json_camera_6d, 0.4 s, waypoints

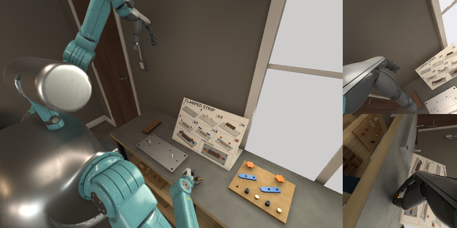R 140 342 806, 73 43 53, -27 -53 80, 2, tips 15 34 124, 16 60 125, 6 43 72. L -110 -291 649, 7 82 56, -58 49 -65, 96, tips 15 12 123, 21 -106 124, 4 -106 125. Base. Camera 760, -7 -82 -56
{"right": {"position": [0.140, 0.342, 0.806], "rotation": [-0.625, 0.730, 0.275, -0.271, -0.534, 0.801], "gripper": 0.002, "thumb": [0.015, 0.034, 0.124], "index": [0.016, 0.060, 0.125], "middle": [0.006, 0.043, 0.072]}, "left": {"position": [-0.110, -0.291, 0.649], "rotation": [0.810, 0.280, -0.516, -0.582, 0.494, -0.646], "gripper": 0.096, "thumb": [0.015, 0.012, 0.123], "index": [0.021, -0.106, 0.124], "middle": [0.004, -0.106, 0.125]}, "base": [0.000, 0.000, 0.000]}

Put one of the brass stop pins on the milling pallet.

{"right": {"position": [0.138, 0.331, 0.798], "rotation": [-0.626, 0.730, 0.275, -0.271, -0.534, 0.801], "gripper": 0.000, "thumb": [0.017, 0.051, 0.118], "index": [0.019, 0.045, 0.119], "middle": [0.006, 0.044, 0.068]}, "left": {"position": [-0.110, -0.290, 0.649], "rotation": [0.810, 0.280, -0.515, -0.582, 0.496, -0.645], "gripper": 0.096, "thumb": [0.015, 0.012, 0.123], "index": [0.021, -0.106, 0.124], "middle": [0.004, -0.106, 0.125]}, "base": [0.000, -0.001, -0.001]}
